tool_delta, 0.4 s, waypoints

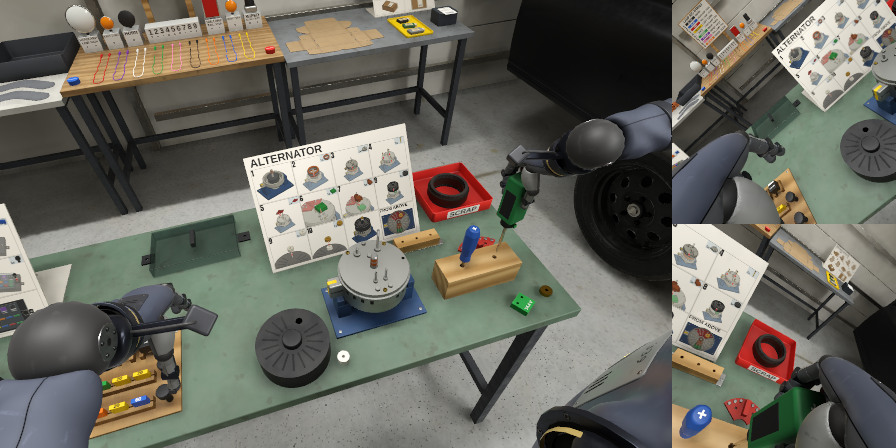R 337 538 589, -3 100 1, -9 -1 100, 35, tips 2 23 122, 22 69 125, 6 76 126, -13 67 122, -28 68 109. L -240 483 255, 0 100 0, 19 0 -98, 96, tips 15 12 123, 24 -106 124, 6 -106 125, -10 -40 66, -22 -39 59. Base. Camera 804, -3 71 70, 100 4 0

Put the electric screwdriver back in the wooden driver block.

R499500511500500500485t510538486i498479493m499484495r501495498l500500500 L500501499t500499500i500500500m500499500r500500499l501501499 B500500500
